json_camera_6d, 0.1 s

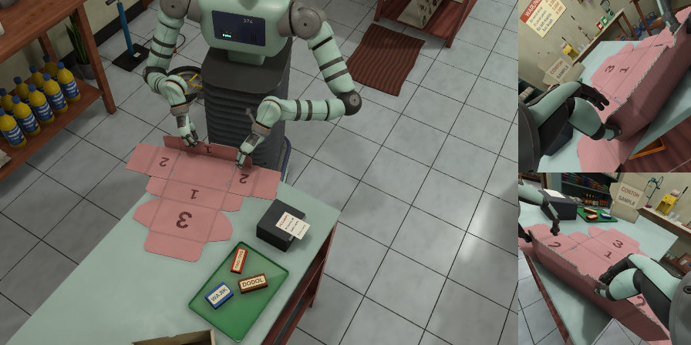R -220 -105 1706, 40 57 72, -14 81 -56, 0, tips 13 34 104, 18 43 105, 2 43 105. L -52 -39 1670, -17 67 72, 50 -57 65, 41, tips 12 -11 104, 18 -66 106, 3 -66 105. Base. Camera 2180, 2 -59 -80
{"right": {"position": [-0.220, -0.105, 1.706], "rotation": [0.908, -0.123, -0.402, -0.140, 0.814, -0.564], "gripper": 0.000, "thumb": [0.013, 0.034, 0.104], "index": [0.018, 0.043, 0.105], "middle": [0.002, 0.043, 0.105]}, "left": {"position": [-0.052, -0.039, 1.670], "rotation": [-0.849, -0.472, 0.239, 0.501, -0.571, 0.650], "gripper": 0.041, "thumb": [0.012, -0.011, 0.104], "index": [0.018, -0.066, 0.106], "middle": [0.003, -0.066, 0.105]}, "base": [0.000, 0.000, 0.000]}

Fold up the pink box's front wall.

{"right": {"position": [-0.220, -0.102, 1.711], "rotation": [0.908, -0.119, -0.402, -0.141, 0.817, -0.560], "gripper": 0.000, "thumb": [0.017, 0.067, 0.085], "index": [0.016, 0.022, 0.093], "middle": [0.004, 0.032, 0.099]}, "left": {"position": [-0.077, -0.028, 1.662], "rotation": [-0.849, -0.470, 0.239, 0.503, -0.584, 0.637], "gripper": 0.040, "thumb": [0.013, -0.013, 0.104], "index": [0.018, -0.066, 0.106], "middle": [0.003, -0.065, 0.105]}, "base": [0.000, 0.000, 0.000]}
